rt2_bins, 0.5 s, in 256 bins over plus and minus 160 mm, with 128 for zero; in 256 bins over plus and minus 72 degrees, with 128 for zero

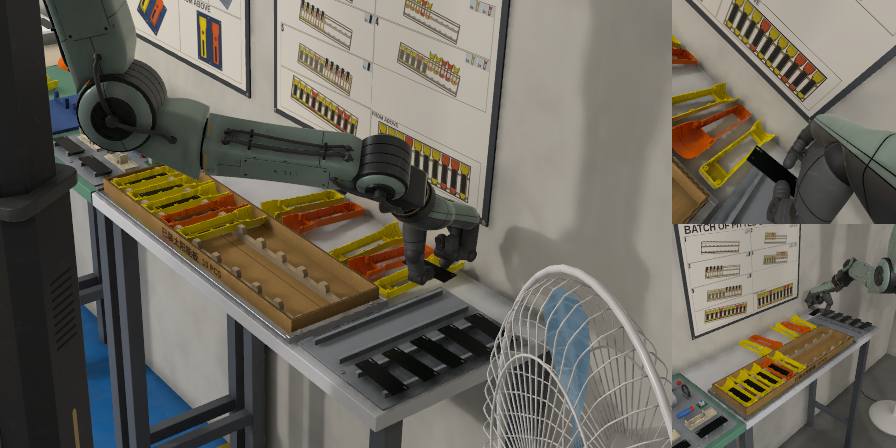R 340 -456 53, 5 -9 -99, 92 -39 9, 10, tips 23 36 128, 23 76 131, 8 53 77, -13 50 69. Base. Camera -1048 -806 870, 83 31 -46, 36 -93 2

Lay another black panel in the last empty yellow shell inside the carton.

0 151 234 133 119 133 177 255 128 128 128 128 129 128 128 129 127 128 130 128 128 128 128
